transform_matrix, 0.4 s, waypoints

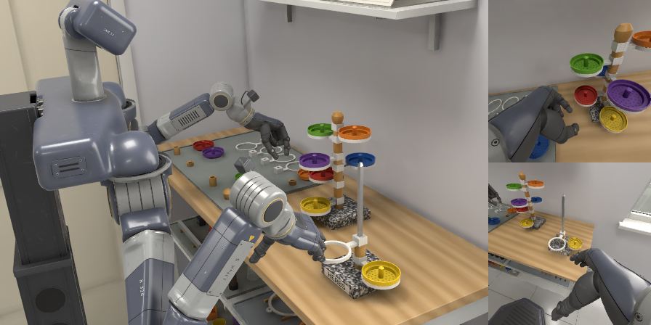R 322 -291 1072, -13 48 -87, 99 12 -8, 96, tips 15 -12 123, 21 106 124, 4 106 125, -13 107 122, -28 104 102. L 544 269 1039, 16 -44 -88, -94 -34 0, 13, tips 15 -27 124, 15 -67 125, 6 -43 74, -10 -40 66, -21 -39 59. Base. Camera -9 -1158 1631, 27 89 -37, 94 -32 -7
right matrix: -0.063 0.989 -0.132 0.322 0.872 0.119 0.475 -0.291 0.486 -0.085 -0.870 1.072; gripper: 0.096; thumb: 0.015 -0.012 0.123; index: 0.021 0.106 0.124; middle: 0.004 0.106 0.125; ring: -0.013 0.107 0.122; little: -0.028 0.104 0.102
left matrix: 0.303 -0.940 0.156 0.544 -0.830 -0.340 -0.443 0.269 0.469 0.004 -0.883 1.039; gripper: 0.013; thumb: 0.015 -0.027 0.124; index: 0.015 -0.067 0.125; middle: 0.006 -0.043 0.074; ring: -0.010 -0.040 0.066; little: -0.021 -0.039 0.059
base: 0.000 0.000 0.000

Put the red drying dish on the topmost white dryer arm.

right matrix: -0.063 0.989 -0.132 0.322 0.871 0.119 0.476 -0.291 0.486 -0.085 -0.870 1.072
left matrix: 0.402 -0.890 0.214 0.661 -0.787 -0.456 -0.415 0.353 0.467 -0.001 -0.884 0.965; gripper: 0.012; index: 0.015 -0.066 0.125; middle: 0.006 -0.044 0.074; ring: -0.010 -0.040 0.067
